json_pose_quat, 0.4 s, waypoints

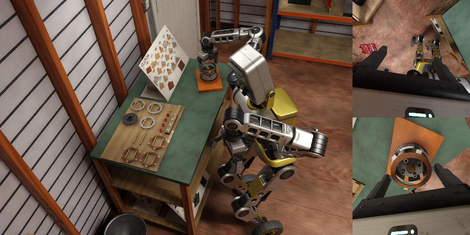R 82 -600 134, -1 0 -100, -94 -35 1, 107. L 283 287 466, 0 0 -100, 0 -100 0, 110. Base. Camera 573 967 1527, -10 -66 -75, -96 26 -10
{"right": {"position": [0.082, -0.600, 0.134], "rotation": [0.001, 0.823, -0.568, -0.004], "gripper": 0.107}, "left": {"position": [0.283, 0.287, 0.466], "rotation": [0.000, -1.000, 0.000, 0.000], "gripper": 0.110}, "base": [0.000, 0.000, 0.000]}

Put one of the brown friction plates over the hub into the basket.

{"right": {"position": [0.082, -0.600, 0.114], "gripper": 0.105}}
